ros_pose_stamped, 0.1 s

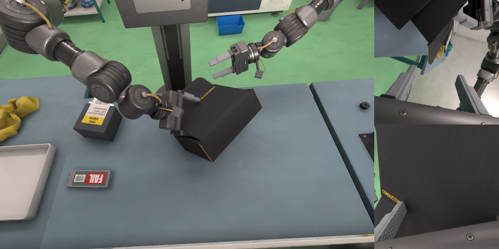R 566 91 92, -14 73 -67, 93 -14 -35, 107. L 388 176 120, 21 -94 -25, 9 -24 97, 66. Base. Camera 879 79 614, -48 -2 -88, 5 100 -5
right_pose: {position: {x: 0.5660, y: 0.0908, z: 0.0918}, orientation: {x: -0.735, y: -0.543, z: -0.176, w: 0.366}}
right_gripper: {position: 0.1068}
left_pose: {position: {x: 0.3878, y: 0.1763, z: 0.1195}, orientation: {x: 0.786, y: 0.100, z: 0.053, w: 0.608}}
left_gripper: {position: 0.0658}
base: {forward: 0.0000, left: 0.0000, turn_left: 0.000}

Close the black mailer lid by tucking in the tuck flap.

right_pose: {position: {x: 0.5682, y: 0.0929, z: 0.0918}, orientation: {x: -0.741, y: -0.539, z: -0.170, w: 0.361}}
right_gripper: {position: 0.1063}
left_pose: {position: {x: 0.3882, y: 0.1762, z: 0.1191}, orientation: {x: 0.786, y: 0.100, z: 0.053, w: 0.608}}
base: {forward: 0.0001, left: 0.0000, turn_left: 0.000}
